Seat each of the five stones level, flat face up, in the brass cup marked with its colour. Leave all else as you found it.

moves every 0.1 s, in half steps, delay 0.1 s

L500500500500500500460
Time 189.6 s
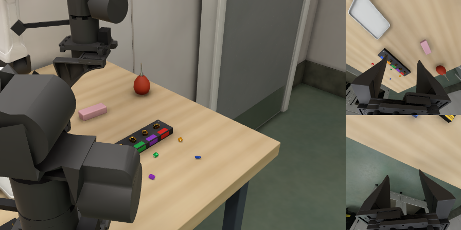C533 R463607321500600501513499599075 L452597436499600499514501599075

L517514499501498496460
R501500498 L544536498500492492460
L587550495500486484500
L633556492499476475500
L668564495500468469500
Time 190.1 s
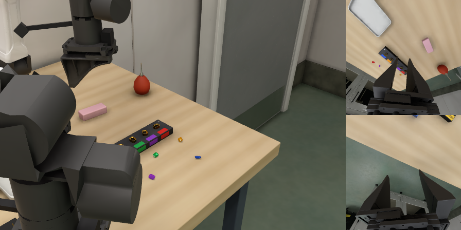C533 R463607321500600501513499599075 L455598435502600498512502599026

L685566494501464465500
L695558492501464461500
L695556494501464461500
L690558497504464464500
L684564502505466466500
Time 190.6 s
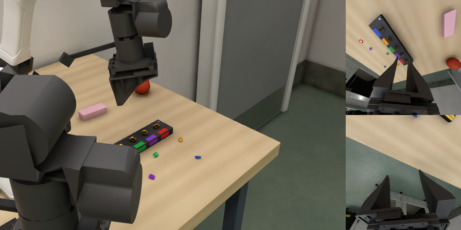C533 R463607321500600501513499599075 L481609435516599501495500600026

L676568502507466469500
L667572503506468471500
L647574502506470472500
L624574502505476476500
L586572505506482485500
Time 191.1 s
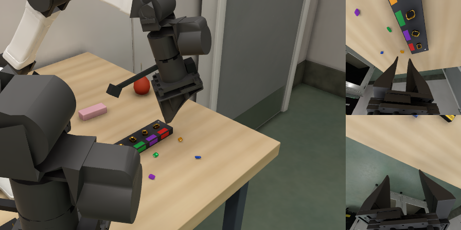C533 R463607321500600501513499599075 L506620434528596507480499598026

L545568509505488495500
L520554510506492500500
L506534510504494501500
L504522509504496501500
hold
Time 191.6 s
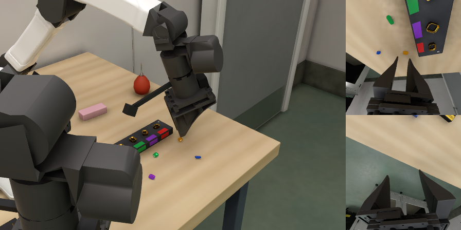C533 R463607321500600501514499599075 L512628435530595510475498597026

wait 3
L503530513504492499500
L504542516505488497500
L502548515
L500548515504488499500
L501538513
L504530509502494499500
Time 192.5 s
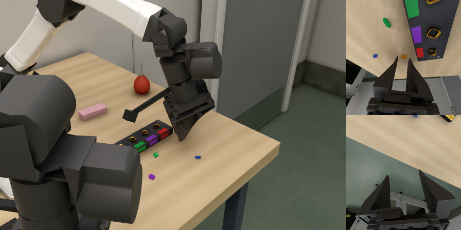C533 R463607321500600501514499599075 L511633436530595512473496596026

L501530511504494501500
L497534512505496504500
L497532512
L495532511
hold
hold
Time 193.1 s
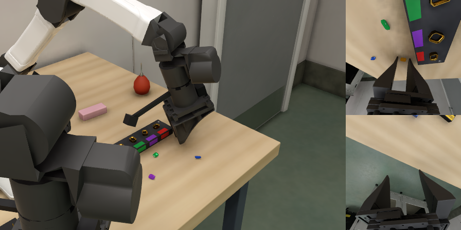C533 R463607321500600501514499599075 L512634435530595512472497596026

hold
L495532511505496505497
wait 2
L492530512507496506497
hold
L492530512507498506497
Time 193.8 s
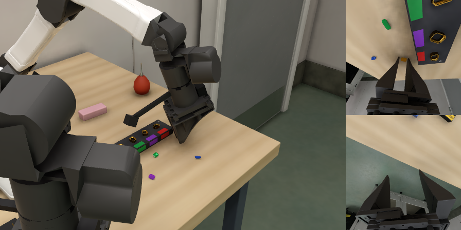C533 R463607321500600501514499599075 L512634435530594512471497596020

hold
L492530512507498506497
hold
L492530512507498506497
hold
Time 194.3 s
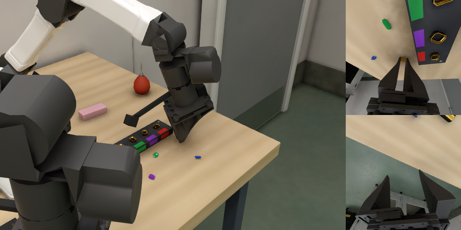C533 R463607321500600501514499599075 L512634435531594512471497596013

hold
L492530514507498506496
L492530514507498506509
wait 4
L484476504502510507500
L471424494498526508500
L442394477496552515500
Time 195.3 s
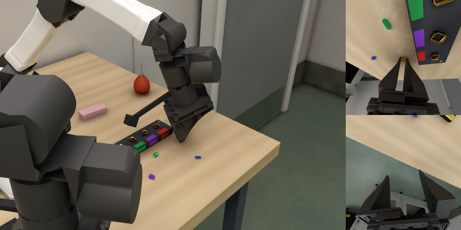C533 R463607321500600501514499599075 L512634435531594512471497596013

L413374461492580523500
L395378454491600526500
L377404449491614531500
L368442451496618536500
L369478457502618538500
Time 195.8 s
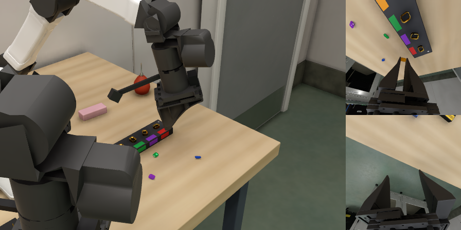C533 R463607321500600501513499599075 L502622431524597502503497600013

L373502464508614538500
L380514468511608534500
L394514470511594528500
L415512470507576519500
L442512476503554511500
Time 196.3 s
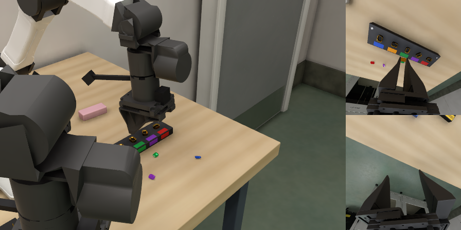C533 R463607321500600501513499599075 L484622424505600498557499582013

L468512481499532504500
L485504487
L496498491497508497500
hold
hold
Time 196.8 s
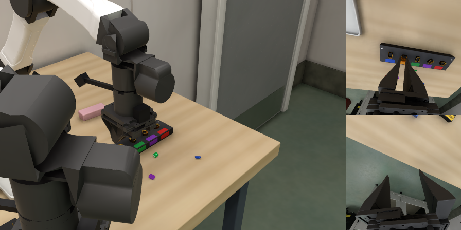C533 R463607321500600501514499599075 L477625421499600500573501568013

L500490494497502497500
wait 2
L505498495498498491500
L513506497499496487500
L513508499
L508510502503496490500
L503516503504496495500
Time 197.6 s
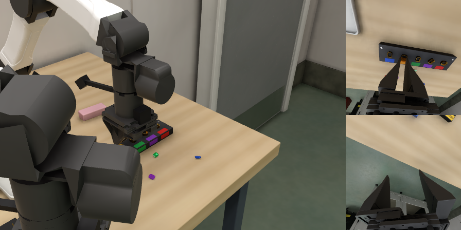C533 R463607321500600501514499599075 L477626421501600500573499569013

L499522502506498500500
L498524501506498502500
L495522503
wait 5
L492520508507502506500
L489518511509504507500
L489520511
L489522511510504509500
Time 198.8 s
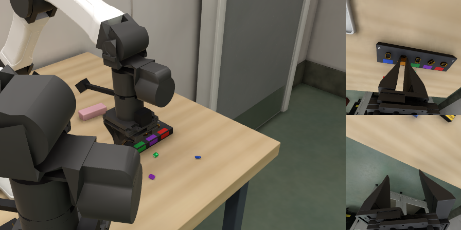C533 R463607321500600501514499599075 L478628421502600501572498570013

L489522511
hold
hold
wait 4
L492518508507504506510
L492518508507504506507
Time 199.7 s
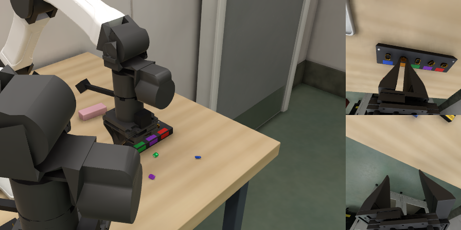C533 R463607321500600501514499599075 L477628421501600502572498569013

hold
hold
L495504505505502505500
L499486502500498508500
L504478501498498508500
